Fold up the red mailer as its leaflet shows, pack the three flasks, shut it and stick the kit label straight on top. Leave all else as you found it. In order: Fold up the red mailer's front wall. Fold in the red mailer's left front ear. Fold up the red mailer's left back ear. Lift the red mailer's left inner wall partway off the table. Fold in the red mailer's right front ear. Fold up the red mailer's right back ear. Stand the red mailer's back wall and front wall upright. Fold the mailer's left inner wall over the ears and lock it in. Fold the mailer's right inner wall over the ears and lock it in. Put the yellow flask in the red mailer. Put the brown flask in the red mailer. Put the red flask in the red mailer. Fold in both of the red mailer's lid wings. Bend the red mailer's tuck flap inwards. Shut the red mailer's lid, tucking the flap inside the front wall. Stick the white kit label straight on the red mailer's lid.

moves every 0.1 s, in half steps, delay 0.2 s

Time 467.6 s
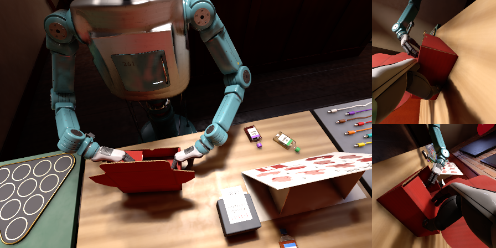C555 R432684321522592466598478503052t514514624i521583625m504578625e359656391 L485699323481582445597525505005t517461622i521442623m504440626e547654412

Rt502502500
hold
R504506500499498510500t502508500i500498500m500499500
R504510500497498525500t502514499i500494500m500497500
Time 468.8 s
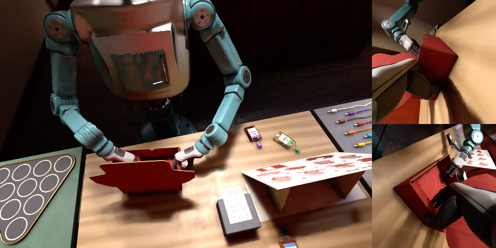C555 R430692321481590461598522503032t514524624i521571624m504570624e365655383 L485699323481582445597525505005t517461622i521442623m504440626e547654412

R497520502496498493500t502515497i500497500m500497500
R497518502493498485500t502514497i500497500m500497500
R495516503492496479500t502513497i500496500
R493514504490498476500t502513497i500496500m500497500
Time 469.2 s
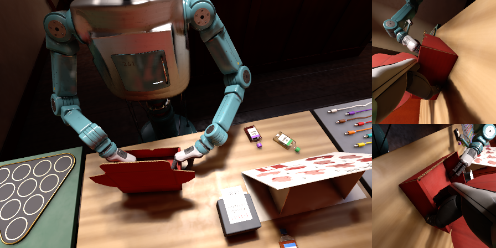C555 R429694321483589458598520503025t514528623i520568624m504567624e363655386 L485699323481581445597525505005t517461623i521442623m504440626e547654412

R492514502489498474500i500496500
R490516503488498472500t502512497i500495499m500497499
R489518502488500472500i500494499m500496499
R489518502489500474500e480502540
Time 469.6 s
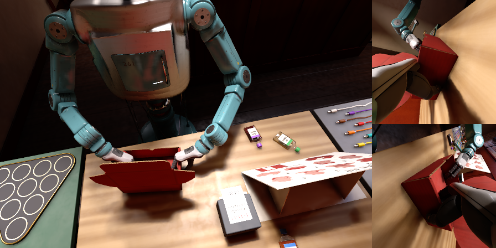C555 R429695321499587451600503504021t514531623i520567624m504565624e356655394 L485699323481581445597525505005t517461623i521442623m504440626e547654412

R489518502490500476500m500495499e481500535
R491520501492502475500
R491518501495502473500t504509498m500493497
R488516500500502472500
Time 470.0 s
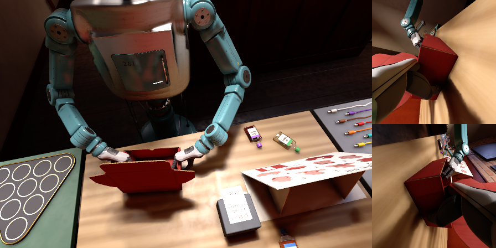C555 R428696321516581443599484505020t512532622i520568625m504567625e352655401 L485699323481581445597525505005t517461623i521442623m504440626e547654412

R487516498502500473500
R487514498504500472500
R490516499503502482500
R492520498t506507499i500492498m501489496
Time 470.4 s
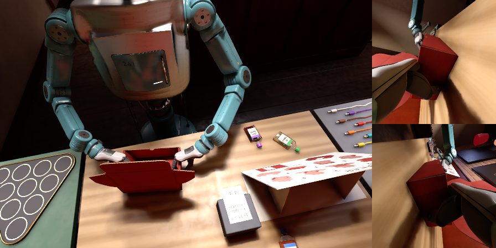C555 R427697322534575443592461505020t512534622i520568625m504569626e349654403 L485699323481581445597525505005t517461622i521442623m504440626e547654412

R495524499501502502500
R495528499501502506500
R495530499503500512500t504508498i500492498m500492498
R495528499502500520500
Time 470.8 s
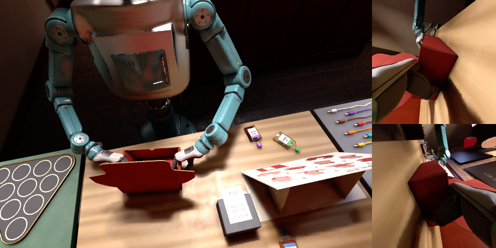C555 R427698321535573442591459504021t512534622i520569625m504570625e351655404 L485699323481581445597525505005t517461623i521442623m504440626e547654412

R497526499501500525500
R497526499500502528500
R497526499501502521500
hold
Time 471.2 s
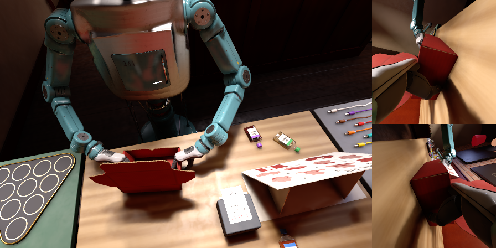C555 R427699321525577442596473505021t512535622i520571625m504571626e348653400 L485699323481581445597525505005t517461623i521442623m504440626e547654412

hold
R499514498511500510500
R501506497518498515500t504505499i501492499m501492498
R501506495522498517500t504503499i501494499m501493498
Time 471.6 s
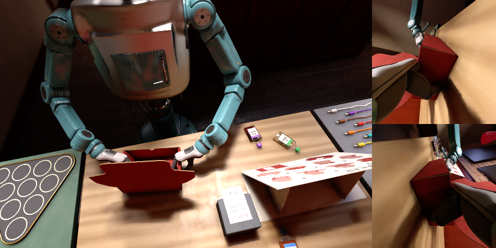C555 R427699321522578442597476505021t512534622i520571625m504570626e349653399 L485699323481581445597525505005t517461623i521442623m504440626e547654412

R501510495526496519500t503503499i500496499m500495499
R500514496526496524500t502503500i500498500m500497500
R500514496526498527500t501503500
R498514497518500522500t501502500
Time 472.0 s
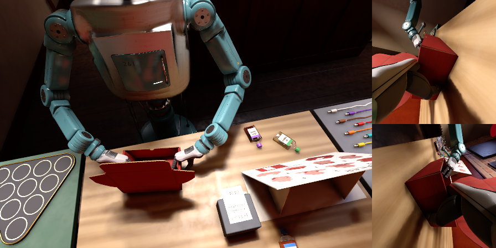C555 R428698321514589456599487505023t514531623i521570625m504568625e352652391 L485699323481581445597525505005t517461623i521442623m504440626e547654412

R496512498511502514500t501503499m500497499
R495512499505502509500i500497499
hold
hold
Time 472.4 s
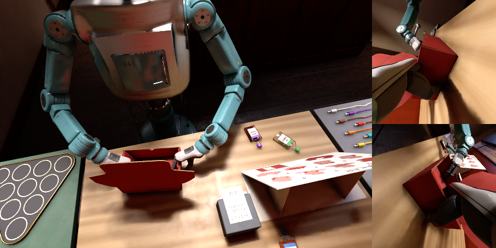C555 R428699321503594465600499504025t514531624i521571625m504569625e355652386 L485699323481581445597525505005t517461622i521442623m504440626e547654412

Rt500503500
Rt500506499i500495500
Rt501518494i500488497m501492498
Rt504530487i500479494m501488497
Rt505535483i500476492m501485496
R495510499503500501500
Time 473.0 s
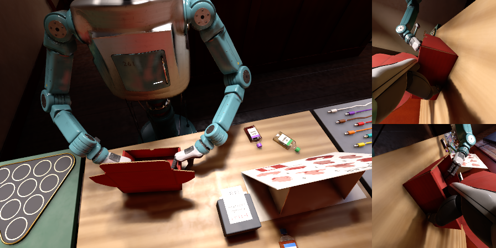C555 R428699321502594465600499504022t514532623i521570625m504569625e355652386 L485699323481581445597525505005t517461623i521442623m504440626e547654412

R494510501503500489500t504532484i499479493
R497508502503498477500t504531484i499483494m500490497
R502502503502498473500m500491497
R501500502502500473500t505527486m500490496
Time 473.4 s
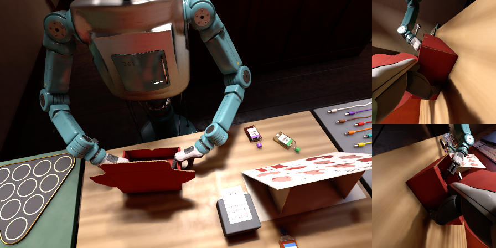C555 R426700321511593466599490504004t513541620i521559622m504560624e353651388 L485699323481581445597525505005t517461623i521442623m504440626e547654412

R503500501502500480500i499487495
hold
hold
Rt506526487m501489495
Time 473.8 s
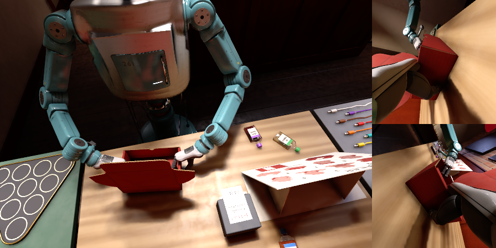C555 R426700321520592466598480504003t512542620i521559623m504560624e352652391 L485699323481581445597525505005t517461623i521442623m504440626e547654412

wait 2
R507504503486502497500m500488494
R505506504471506494500
R502508508463508490500
R502512508465508489500
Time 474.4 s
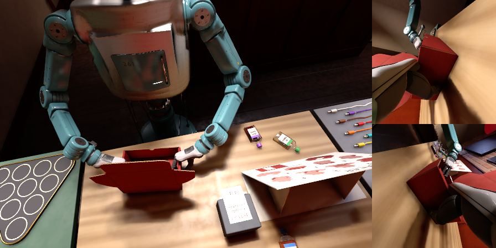C555 R426700321521586454597478504003t513542621i521559623m504561625e351653394 L485699324481581445597525505005t517461623i521442623m504440625e547653412

R501520506478504490500
R503526505486500492500t506527486i499485494m501490495
R503530505488498500500
R503530505488496507500
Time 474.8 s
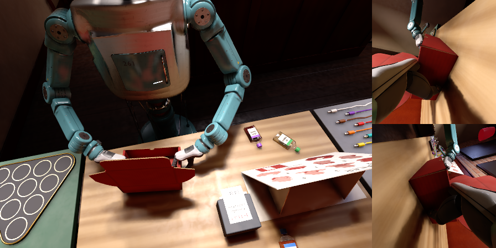C555 R426699321524581446596472501004t514540621i521557623m504561625e350654400 L485699324481581444597525504005t517461623i520442623m504440625e547654412

R505528504488496507500
R504526507486496504500
R504526507
hold
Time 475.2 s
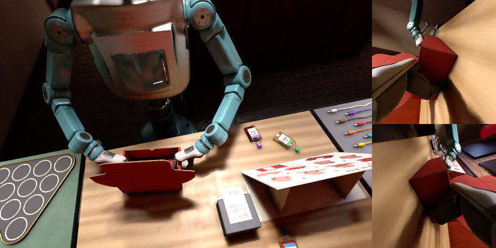C555 R426699321522582447597475501004t514541621i521558623m505561625e350654399 L485699324481581445597525505005t517461623i520442623m504440625e547654412

Lt501486494i500507497m501506497
Lt500495498i500502499m500502499
Lt500501500i500499500m500499500
Li500499500
Lt499501500i500498500m500498500
Lt499501500i500497500m500497500
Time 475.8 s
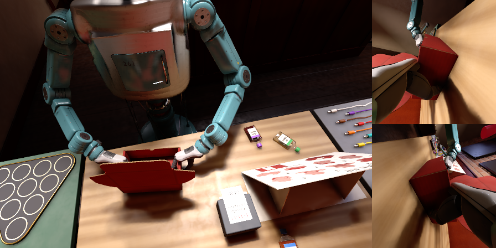C555 R426700321522582447597475501004t514541621i521558623m505561625e350654399 L485699323481581444597525504008t518463623i521441623m504439626e547654412

Lt499507500i500493501m500493500
Lt498516501i500484502m500489500
Lt498523501i500481502m500485500
Lt499522501i500480501m500483500
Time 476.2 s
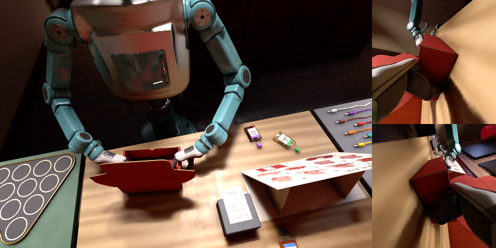C555 R426700321522582447597475502004t514541621i521558623m505561625e350654399 L485699323481580443597526504023t516470623i521433625m504432626e547654412

Lt500518500i500482500m500484499
R502526503 Lt501514500i500489500
Lt501513500i500496500m500494500
Lt502512500i500501500
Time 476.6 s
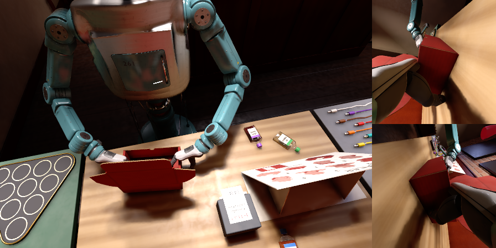C555 R426700321522582447597475502004t514541621i521558623m505561625e350654399 L485699324481579442597526503060t514488624i521411626m504414625e547654413

Lt503511500
Lt504510500
L503520501t505509500
L504510500503498498500t506508499
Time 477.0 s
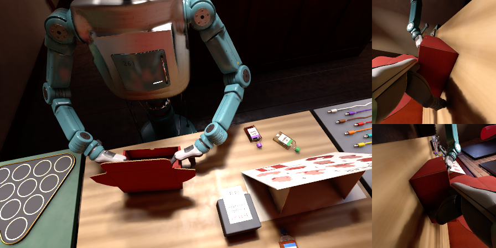C555 R426700321522582447597475502004t514541621i521558623m505561625e350654399 L485699324481579441597526502071t511496625i521410626m504410626e547654413

L507496500509498499500t507506499
L508472505507498500500t508504499
L505448511505498497500
L499444510511496491500t499496501
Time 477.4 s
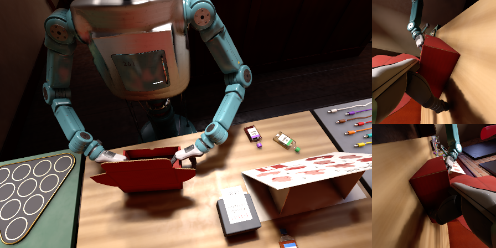C555 R427700321522582447597475502004t514541621i521558623m505561625e350654400 L486694325482582445597525505077t518502624i521410626m504410626e549653413

L495452503518496484500t497494501
L493458497521494480500
L493458497521492480500t498496500
L495458499521492480500
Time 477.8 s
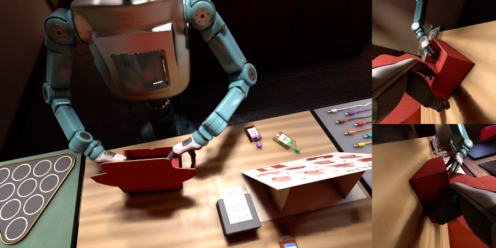C555 R427700321522582447597475502004t514541621i521558623m505561625e350654400 L485684326494589455599512511072t516497625i521410626m504410626e552649408

L495462499521494480500t499499500
L496476498514496489500
hold
hold
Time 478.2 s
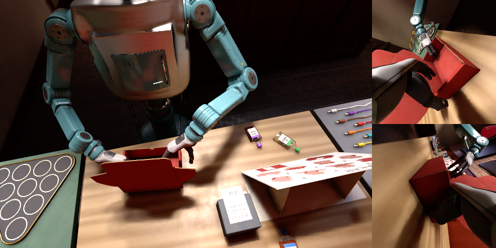C555 R427700321522582447597475502004t514541621i521558623m505561625e350654400 L485677327505594466599500515070t515496624i521410626m504410626e550647399

hold
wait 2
L501504497
hold
hold
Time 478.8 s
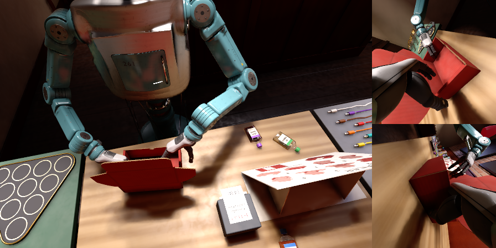C555 R427700321522582447597475502004t514541621i521558623m505561625e350654399 L485678327505594466599501515070t515496624i521410626m504410626e550647399

hold
Rt503514494i500492497m500494498 L542492484504494500500
R501524502t500499500i500499500m500499500 L587482473508488502500
R497512499494500501500i500501500m500501500 L609486483508484505500
R495494499500500500500t500499500i499502500m500502500 L609496502508482505500
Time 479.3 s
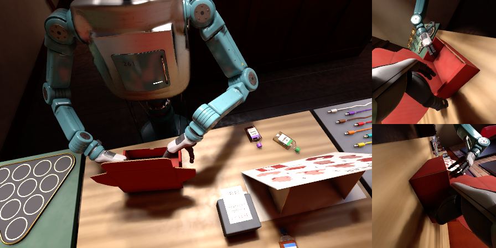C555 R427700321522582447597475502004t514541621i521558623m505561625e350654400 L491676325506595468598500518070t515496624i521410626m504410626e554644399

R494464506499502503500t500499500i500502500m500502500 L611502513509482504500
R497434511500502507500t500498500i500502500m500502499 L611500517509482504500
R505428511510502517500t501487502i500510501m500508500 L611502521509484504500
R508434505519502524500t501478502i500519501m500513500 L610502522509484504500
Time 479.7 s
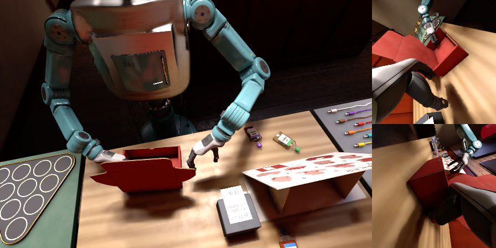C555 R426695322520584449597477501010t514538622i521561624m505564625e348652399 L514675326506597474595502530070t515496624i521410626m504410626e565637408

R507440500524504528500t501476502i500521501m499517500 L608502524509482504500
R500442500524506528500t501478501i500521501m499518500 L607502526509482504500
R466450502520518514500t500485500m499513500 L608504531509482504500
R428462504513530499500t500491500i500506500 L607504533508484502500
